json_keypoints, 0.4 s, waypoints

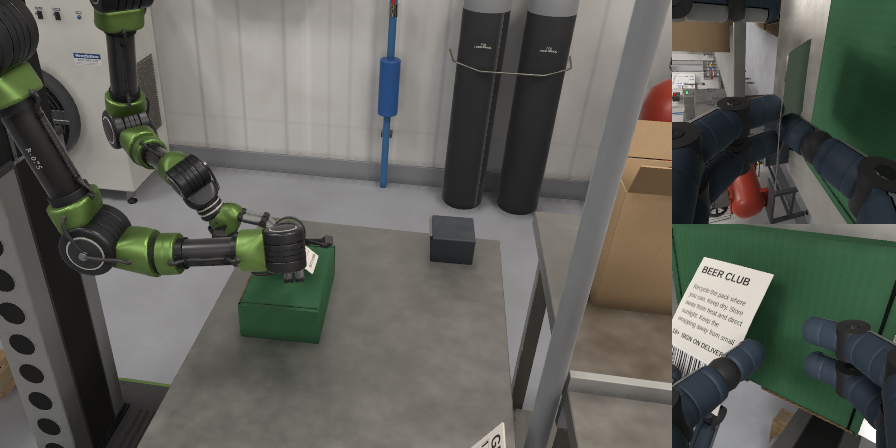R 508 -16 170, -5 50 -86, 22 -84 -50, 22, tips 0 -20 145, 12 19 146, -12 19 146. L 444 63 177, 94 3 -34, -34 -1 -94, 0, tips 0 5 145, 12 -9 146, -12 -8 146. Base. Camera 775 -1082 943, -14 84 -52, 98 17 1
{"right": {"points": [513.5, -76.0, 273.2, 503.2, 1.7, 180.0, 512.3, -33.3, 159.1], "thumb": [0.0, -20.1, 145.2], "index": [11.5, 18.6, 146.4], "middle": [-11.5, 18.8, 146.4]}, "left": {"points": [331.8, 59.5, 217.7, 441.1, 62.7, 167.3, 447.9, 62.9, 186.1], "thumb": [0.0, 4.7, 144.9], "index": [11.5, -8.7, 145.8], "middle": [-11.5, -8.1, 146.5]}, "base": [0.0, 0.0, 0.000]}

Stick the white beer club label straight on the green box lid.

{"right": {"points": [513.0, -76.1, 273.4, 502.8, 1.8, 180.2, 511.9, -33.6, 159.2], "thumb": [0.0, -20.3, 145.0], "index": [11.5, 18.5, 146.4], "middle": [-11.5, 18.1, 146.3]}, "left": {"points": [330.7, 57.6, 189.6, 438.7, 60.7, 136.5, 446.0, 60.9, 155.2], "thumb": [0.0, -2.8, 141.1], "index": [11.5, -3.4, 143.9], "middle": [-11.5, -1.9, 144.1]}, "base": [0.0, -0.1, 0.000]}
